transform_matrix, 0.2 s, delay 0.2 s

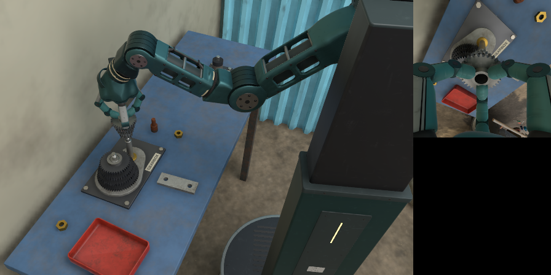R 22 564 176, 0 0 -100, -15 -99 0, 21, tips 0 -20 136, 16 9 136, -16 9 136. Base. Camera -676 301 897, 68 4 -74, 9 -100 3
matrix: 0.989 -0.148 -0.003 0.022 -0.148 -0.989 0.000 0.564 -0.003 0.001 -1.000 0.176; gripper: 0.021; thumb: 0.000 -0.020 0.136; index: 0.016 0.009 0.136; middle: -0.016 0.009 0.136
base: 0.000 0.000 0.000

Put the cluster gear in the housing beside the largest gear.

matrix: 0.990 -0.143 -0.005 0.023 -0.143 -0.990 0.001 0.563 -0.005 0.000 -1.000 0.133; gripper: 0.006; thumb: 0.000 -0.008 0.127; index: -0.001 0.001 0.122; middle: 0.001 0.000 0.122
